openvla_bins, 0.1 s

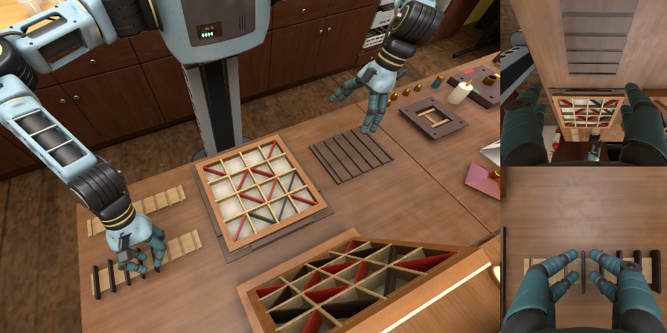R -232 213 546, 17 81 57, -91 35 -22, 15, tips 19 -16 131, 19 16 131, -19 16 131, -19 -16 131. L 277 -147 636, -26 64 73, 42 75 -51, 112, tips 19 66 131, 19 -66 131, -19 -66 131, -19 66 131. Base. Camera 622, -1 -56 -83

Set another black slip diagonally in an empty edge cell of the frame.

129 131 132 128 128 128 35 128 128 128 128 128 128 128 128 128 128 128 128 128 128 128 128 128 128 255 128 128 128 128 128 128 128 128 128 128 128 128 128 128 128
